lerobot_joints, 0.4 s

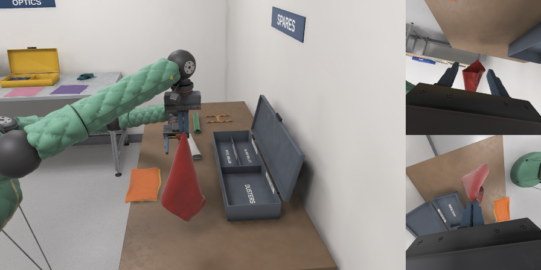R joints 122 29 -101 65 113 -105 -53, 909 -214 1231, 0 1 -100, -100 1 0, 3. L joints 77 39 -61 89 118 -69 -45, 867 68 1010, -2 -83 -55, 100 -2 0, 65. Torso joints 495. Base. Camera 928 -1254 1686, 4 91 -42, 100 -5 -2
{"right_j1.pos": 122.0, "right_j2.pos": 28.9, "right_j3.pos": -101.3, "right_j4.pos": 65.0, "right_j5.pos": 113.4, "right_j6.pos": -105.1, "right_j7.pos": -52.8, "right_grip.pos": 2, "left_j1.pos": 77.4, "left_j2.pos": 38.6, "left_j3.pos": -60.9, "left_j4.pos": 89.3, "left_j5.pos": 117.9, "left_j6.pos": -68.8, "left_j7.pos": -45.5, "left_grip.pos": 59, "t1.pos": 494.8, "forward.pos": 0.0, "left.pos": 0.0, "turn_left.pos": 0.0}

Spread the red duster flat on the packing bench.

{"right_j1.pos": 122.5, "right_j2.pos": 28.7, "right_j3.pos": -100.8, "right_j4.pos": 64.4, "right_j5.pos": 113.5, "right_j6.pos": -106.2, "right_j7.pos": -52.9, "right_grip.pos": 5, "left_j1.pos": 76.6, "left_j2.pos": 38.6, "left_j3.pos": -60.1, "left_j4.pos": 89.2, "left_j5.pos": 118.7, "left_j6.pos": -68.2, "left_j7.pos": -46.2, "left_grip.pos": 59, "t1.pos": 494.7, "forward.pos": 0.0, "left.pos": 0.0, "turn_left.pos": 0.0}
